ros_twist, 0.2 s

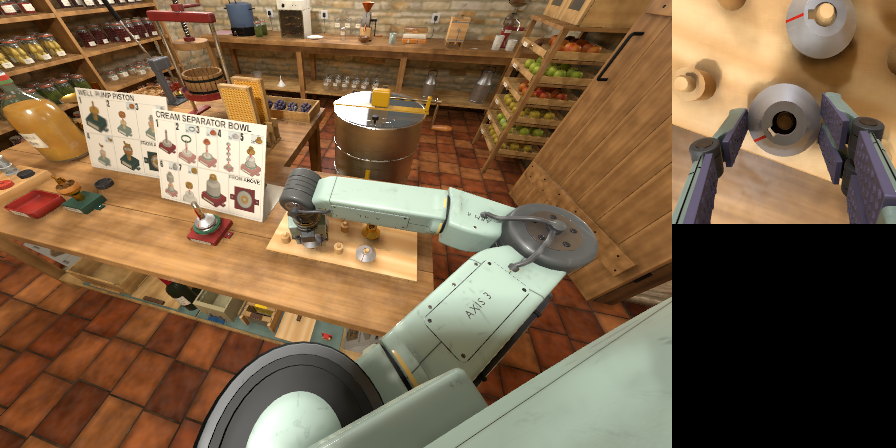R 625 -114 53, 30 -8 -95, -28 -96 0, 56. Base. Head -22 48. Camera 229 -30 557, 62 -25 -74, -38 -93 0

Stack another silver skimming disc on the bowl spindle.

twist: {linear: {x: 0.054, y: 0.080, z: 0.139}, angular: {x: 0.00, y: -0.01, z: 0.17}}
gripper: {position: 0.050}
cmd_vel: {linear: {x: 0.000, y: 0.000}, angular: {z: 0.00}}
head: {pan: 0.00, tilt: 0.00}
